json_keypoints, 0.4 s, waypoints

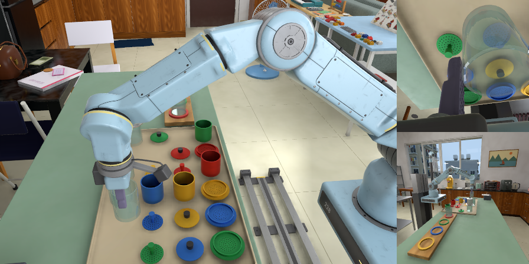R 689 18 957, 1 0 -100, -1 -100 0, 57. Base. Camera 579 504 1428, -8 -84 -54, -100 10 0
{"arm": {"points": [688.3, 17.8, 1076.7, 689.6, 56.2, 956.6, 688.8, -21.0, 956.8]}, "base": [0.0, 0.0, 0.000]}

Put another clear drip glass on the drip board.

{"arm": {"points": [616.4, -118.5, 1120.0, 617.1, -84.7, 1000.0, 616.4, -152.6, 1000.0]}, "base": [0.0, 0.1, 0.000]}
